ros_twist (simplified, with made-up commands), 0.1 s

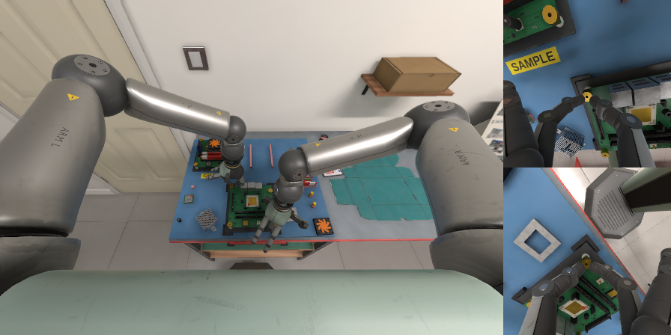R 327 -85 65, -6 6 -100, -83 56 8, 6, tips 0 -13 145, 23 103 129, 0 11 147, -23 102 129. L 493 82 68, 2 10 -99, -32 -94 -10, 6, tips 0 13 145, 23 -102 130, 0 -11 147, -23 -103 129. Base. Head 0 54. Camera 129 -1 691, 58 0 -81, 0 -100 0

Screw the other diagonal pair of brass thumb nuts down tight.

right_twist: {linear: {x: 0.001, y: 0.002, z: 0.004}, angular: {x: -0.01, y: 0.01, z: 2.13}}
right_gripper: {position: 0.006}
right_thumb: {thumb_x: 0.000, thumb_y: 0.000, thumb_z: 0.000}
right_index: {index_x: 0.000, index_y: 0.000, index_z: 0.000}
right_middle: {middle_x: 0.000, middle_y: 0.000, middle_z: 0.000}
right_ring: {ring_x: 0.000, ring_y: 0.000, ring_z: 0.000}
left_twist: {linear: {x: -0.003, y: 0.007, z: 0.002}, angular: {x: 0.04, y: -0.04, z: 2.15}}
left_gripper: {position: 0.006}
left_thumb: {thumb_x: 0.000, thumb_y: 0.000, thumb_z: 0.000}
left_index: {index_x: 0.000, index_y: 0.000, index_z: 0.000}
left_middle: {middle_x: 0.000, middle_y: 0.000, middle_z: 0.000}
left_ring: {ring_x: 0.000, ring_y: 0.000, ring_z: 0.000}
cmd_vel: {linear: {x: 0.000, y: 0.000}, angular: {z: 0.00}}
head: {pan: 0.00, tilt: 0.00}
